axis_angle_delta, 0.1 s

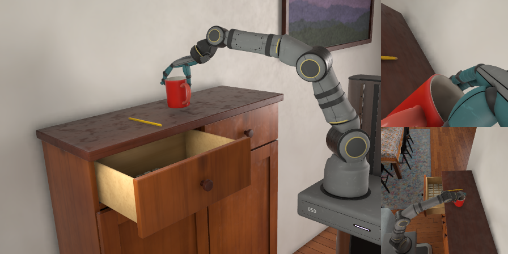R 307 -492 1265, 12 -22 -97, 47 -85 25, 79, tips 12 -6 104, 17 89 104, 3 81 106. Camera 1201 556 1520, -64 -71 -28, -73 68 -5

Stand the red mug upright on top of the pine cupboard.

position: -1.2 -3.9 -0.7; rotation: -0.24 -0.14 -0.96 1.8; gripper: 6.4; thumb: 0.1 3.4 0.1; index: -0.1 -2.2 0.4; middle: 0.0 -1.0 0.0
